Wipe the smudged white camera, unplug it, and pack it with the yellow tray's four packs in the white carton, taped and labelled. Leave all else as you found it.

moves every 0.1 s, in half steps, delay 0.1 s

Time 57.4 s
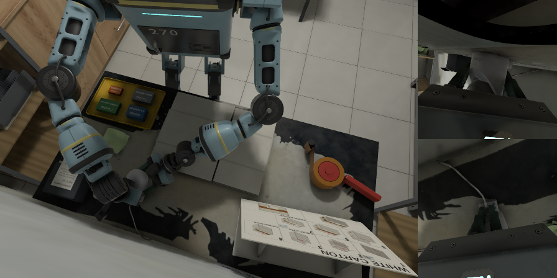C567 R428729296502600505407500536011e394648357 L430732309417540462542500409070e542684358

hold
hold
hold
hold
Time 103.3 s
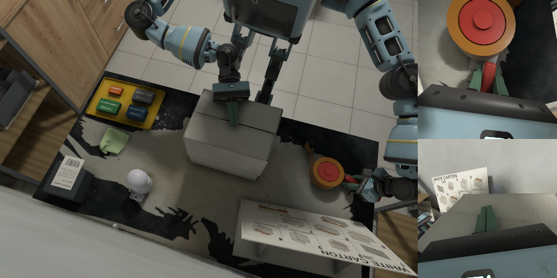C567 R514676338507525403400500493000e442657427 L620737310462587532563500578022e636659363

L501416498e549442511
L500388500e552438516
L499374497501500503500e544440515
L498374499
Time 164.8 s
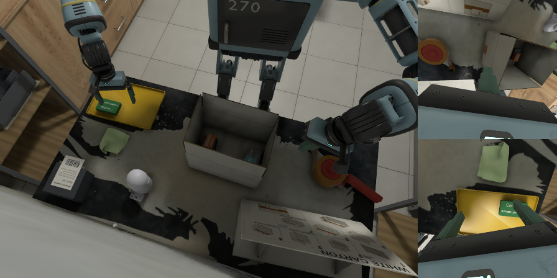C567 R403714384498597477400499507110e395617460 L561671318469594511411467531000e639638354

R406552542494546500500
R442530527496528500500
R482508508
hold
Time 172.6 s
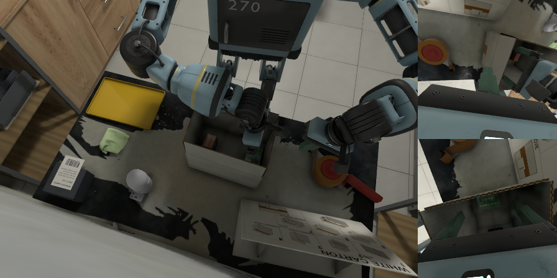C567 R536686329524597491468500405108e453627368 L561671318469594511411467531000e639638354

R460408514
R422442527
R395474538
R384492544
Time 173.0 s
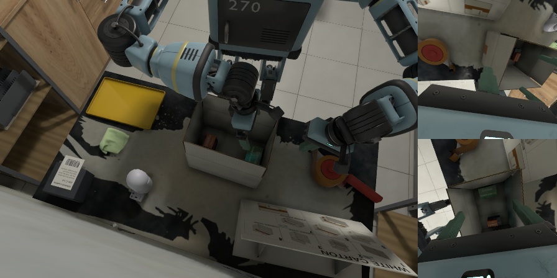C567 R524671334524597491468499405108e444621371 L561671318469594511411467531000e639638354

R383500546e395496568
R383502546e400494579
R379502545e407496588
R379502538504504500496e419498591
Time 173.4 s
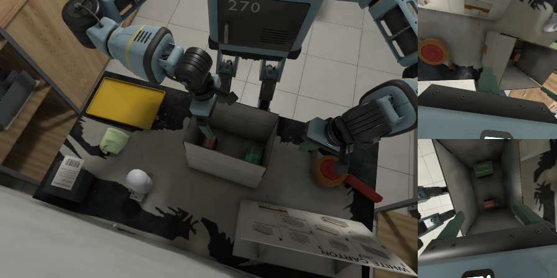C567 R498671343524597491468499405108e421620386 L561671318469594511411467531000e639638354

R383504507508524501500e443496572
R389504471511546504500
R399502441512562507500
R407504425514572508500
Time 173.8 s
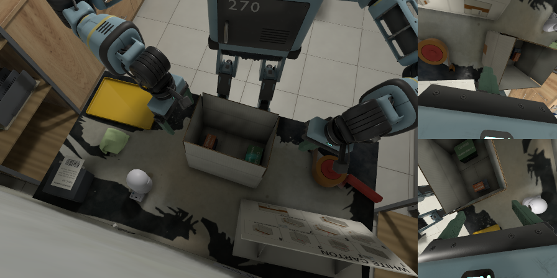C567 R469671340519598491440505420104e407619402 L560671318469594511411467531000e639638354

R413508420512574507500
R415518421510576508500
R424542431509576510500e523506470
R434568439507576509500e525516469
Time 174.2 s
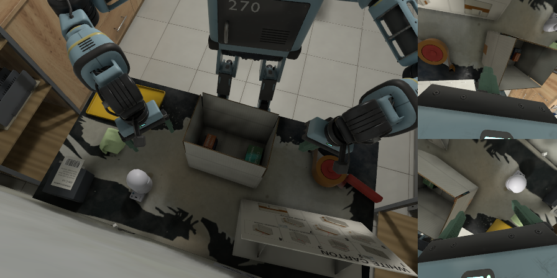C567 R451676323510599492406507466104e411619397 L560671318469594511411467531000e639638354

R440584444503576508500e528528468
R443594447502576507500e532536468
R443596447501576509500
R448588452499570508500
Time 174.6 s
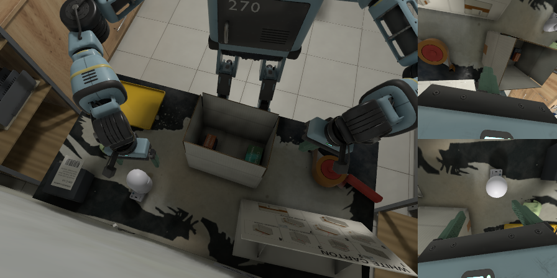C567 R438695312500600493403502524104e419627389 L560671318469594511411467531000e639638354

R468556472498544506500
hold
R501502498
R503502499499500502500
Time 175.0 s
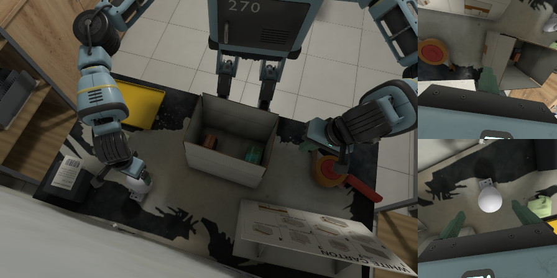C567 R434702308497600492410500543104e422630386 L560671318469594511411467531000e639638354

hold
hold
R497532501
R494566504
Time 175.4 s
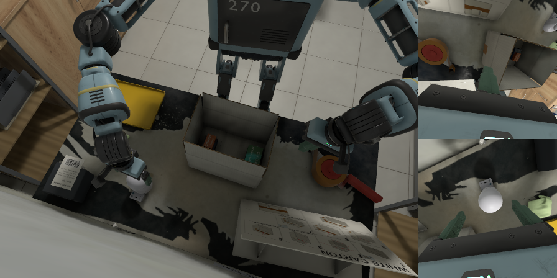C567 R434705308496600492410500543104e423631386 L561671318469594511411467531000e639638354

R493580506
R493572502
R497558501
R499538502
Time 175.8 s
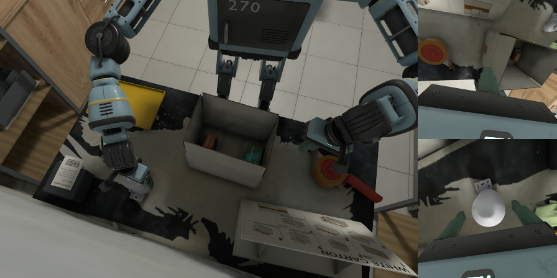C567 R432721309496600493410500543104e428640385 L560671318469594511411467531000e639638354

R500518500
R498506499
hold
R500500500500500500494
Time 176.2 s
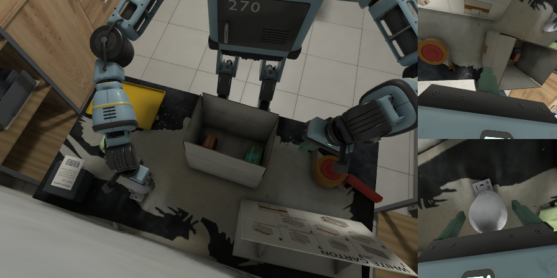C567 R432723309496600492410500543104e429641385 L561671318469594511411467531000e639638354

hold
R500500500500500500494
hold
R500500500500500500494
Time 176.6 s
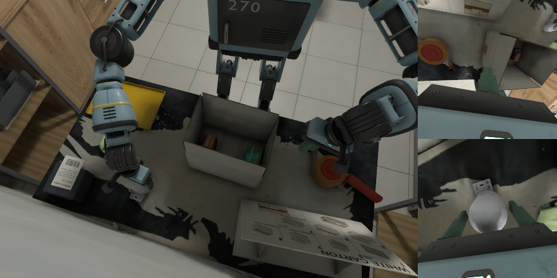C567 R432723309496600492410500543092e429641385 L561671318469594511411467531000e639638354

hold
R500500500500500500494
hold
R500500500500500500494
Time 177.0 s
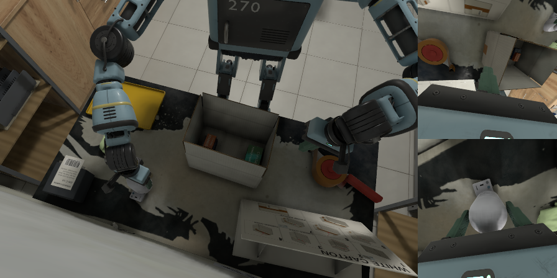C567 R432723309496600492410500543080e429641385 L561671318469594511411467531000e639638354

hold
R500500500500500500494
hold
hold
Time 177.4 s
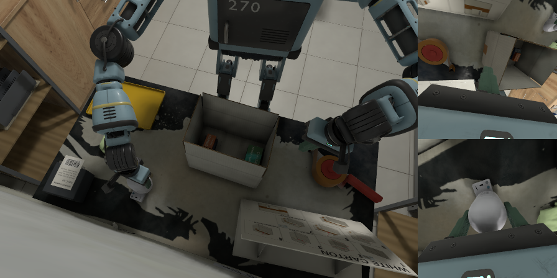C567 R432723309496600492410500543072e429641385 L561671318469594511411467531000e639638354

hold
R502460501500498500494e479472505
R506418502500492500500e464450509
R517390505501470498500e459442516
R532386511501446498500e466444516
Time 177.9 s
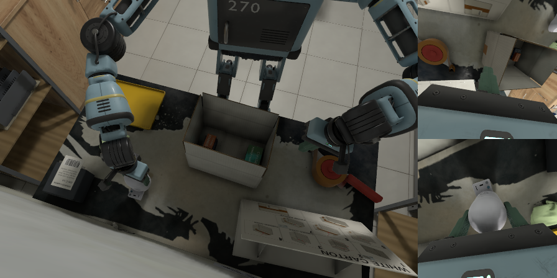C567 R433712309496600492407500537072e425636386 L560671318469594511411467531000e639639354

R540386514501432498500e470446516
R542384514501428498500e478446513
R543388517502426501500e484450507
R544384515500426500500e492450503
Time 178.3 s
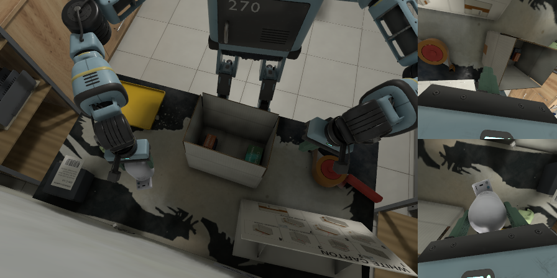C567 R443684313501600491402500480072e417621390 L560671318469594511411467531000e639638354

R548388515501426498500e498452499
R557392518501428498500
R577414528503434499500
R594432533500444500500
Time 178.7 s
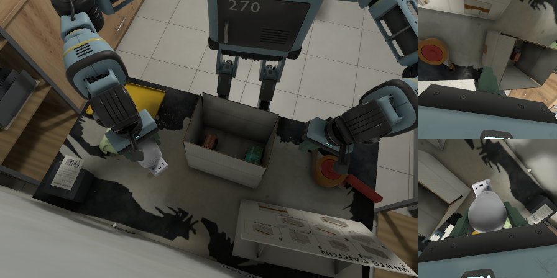C567 R454663317506600493422500437072e417614390 L560671318469594511411467531000e639638354

R607462538500456500500
R613486540500468500500e527490476
R615496541501474498500e533490470
R615496541501476498500
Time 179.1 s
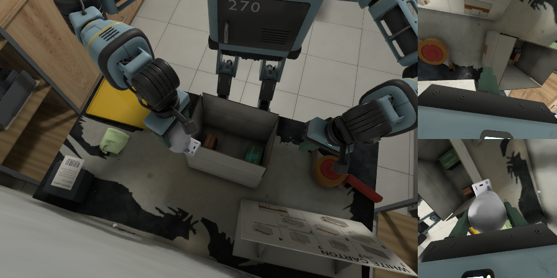C567 R481656326507600495448500415072e423609384 L561671318469594511411467531000e639638354

R614500543500476500500
R613502540500478500500
R602522536501480498500
R583546531501482498500e546518471
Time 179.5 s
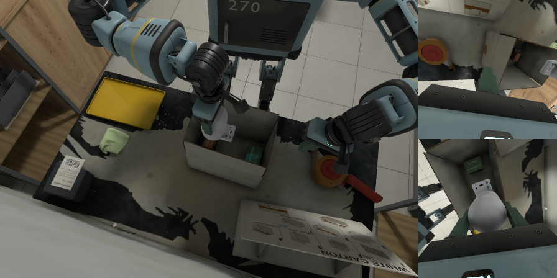C567 R505658335508600497463500407072e434610376 L561671318469594511411467531000e639638354

R548574519e526532484
R517594507500496500500e509546495
R501602503e502554501
R497602501e501554503
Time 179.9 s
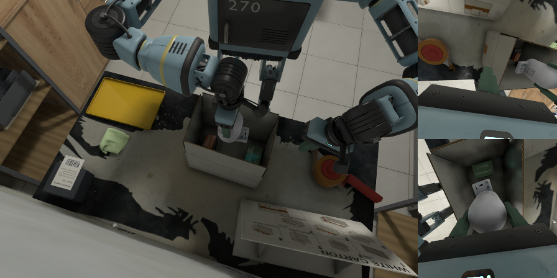C567 R512675338508600497468500405072e438617373 L561671318469594511411467531000e639638354

R498600499e505552504
R500600500e507552505
R500600500e510550506
R499602502e512552507
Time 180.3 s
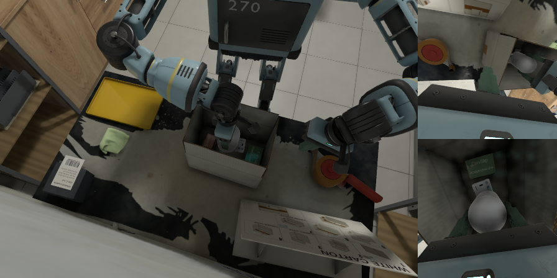C567 R512701338508600498468500405072e440631374 L561671318469594511411467531000e639638354

R500594500e512548507
R500584500e512544507
R500562500e510532506
R499542502500500500517e509520506
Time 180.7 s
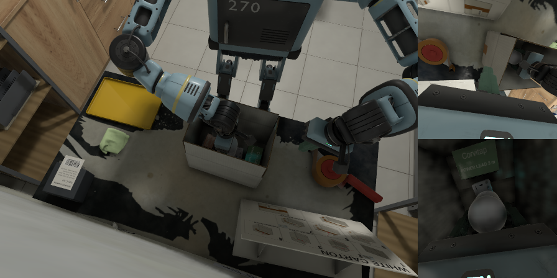C567 R512720338508600497468500405072e444641376 L560671318469594511411467531000e639638354

R499522502
hold
hold
hold
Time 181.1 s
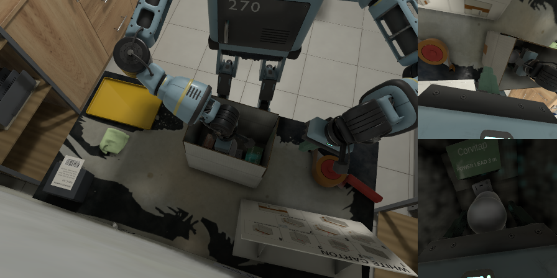C567 R512722338508600498468500405089e444642376 L561671318469594511411467531000e639638354

hold
R500468500 L529480471499492497500
R500436500 L559462444498484493500
R501424498 L570452433498484493500
R501426498 L568456432498484493500
